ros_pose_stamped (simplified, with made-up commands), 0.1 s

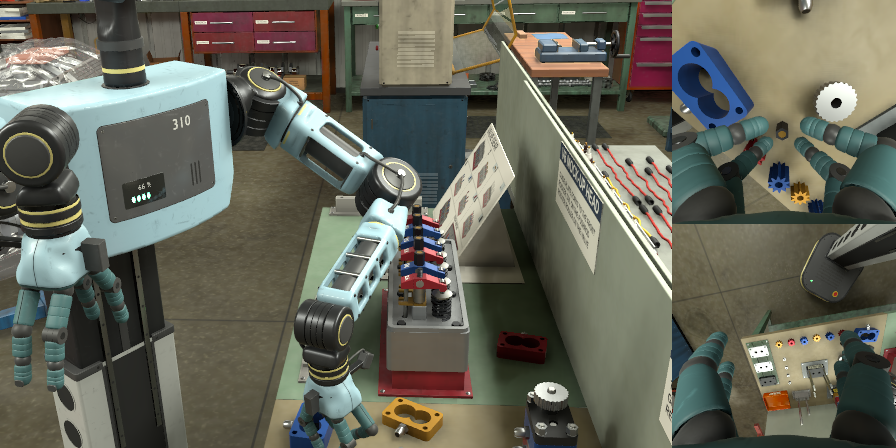R 330 -291 399, 0 0 -100, -44 90 0, 112, tips 19 -66 131, 19 66 131, -19 66 131, -19 -66 131. L 383 70 56, 0 9 -100, 100 -4 0, 26, tips 19 21 109, 19 -21 109, -19 -20 131, -19 20 131. Base. Camera 1007 -632 831, -60 69 -40, 76 65 -2
right_pose: {position: {x: 0.3303, y: -0.2912, z: 0.3987}, orientation: {x: 0.227, y: -0.974, z: -0.001, w: 0.001}}
right_gripper: {position: 0.1117}
right_thumb: {thumb_x: 0.0186, thumb_y: -0.0659, thumb_z: 0.1311}
right_index: {index_x: 0.0186, index_y: 0.0657, index_z: 0.1312}
right_middle: {middle_x: -0.0186, middle_y: 0.0657, middle_z: 0.1312}
right_ring: {ring_x: -0.0186, ring_y: -0.0657, ring_z: 0.1312}
left_pose: {position: {x: 0.3829, y: 0.0696, z: 0.0560}, orientation: {x: -0.722, y: -0.691, z: -0.030, w: 0.030}}
left_gripper: {position: 0.0261}
left_thumb: {thumb_x: 0.0186, thumb_y: 0.0213, thumb_z: 0.1094}
left_index: {index_x: 0.0186, index_y: -0.0210, index_z: 0.1092}
left_middle: {middle_x: -0.0186, middle_y: -0.0201, middle_z: 0.1315}
left_ring: {ring_x: -0.0186, ring_y: 0.0197, ring_z: 0.1309}
base: {forward: 0.0000, left: 0.0000, turn_left: 0.000}

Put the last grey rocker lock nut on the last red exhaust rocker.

right_pose: {position: {x: 0.3303, y: -0.2911, z: 0.3987}, orientation: {x: 0.227, y: -0.974, z: 0.000, w: 0.000}}
right_thumb: {thumb_x: 0.0186, thumb_y: -0.0658, thumb_z: 0.1312}
left_pose: {position: {x: 0.3802, y: 0.0688, z: 0.0386}, orientation: {x: -0.707, y: -0.706, z: -0.029, w: 0.031}}
left_gripper: {position: 0.0263}
left_thumb: {thumb_x: 0.0186, thumb_y: 0.0214, thumb_z: 0.1095}
left_index: {index_x: 0.0186, index_y: -0.0204, index_z: 0.1091}
left_middle: {middle_x: -0.0186, middle_y: -0.0200, middle_z: 0.1315}
left_ring: {ring_x: -0.0186, ring_y: 0.0202, ring_z: 0.1310}
base: {forward: -0.0002, left: 0.0002, turn_left: 0.000}
